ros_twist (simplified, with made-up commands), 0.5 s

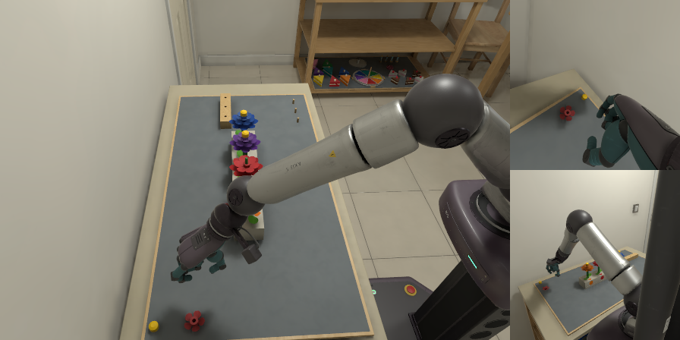R 713 46 108, -1 2 -100, 95 31 0, 23, tips 17 21 106, 17 73 107, 7 43 74, -10 40 66, -21 39 59. Base. Camera 630 415 819, -5 -69 -72, -100 6 2

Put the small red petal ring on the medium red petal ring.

twist: {linear: {x: 0.039, y: 0.098, z: -0.112}, angular: {x: -0.03, y: -0.01, z: 0.32}}
gripper: {position: 0.023}
thumb: {thumb_x: 0.000, thumb_y: 0.000, thumb_z: 0.000}
index: {index_x: 0.000, index_y: 0.000, index_z: 0.000}
middle: {middle_x: 0.000, middle_y: 0.000, middle_z: 0.000}
ring: {ring_x: 0.000, ring_y: 0.000, ring_z: 0.000}
little: {little_x: 0.000, little_y: 0.000, little_z: 0.000}
cmd_vel: {linear: {x: 0.000, y: 0.000}, angular: {z: 0.000}}
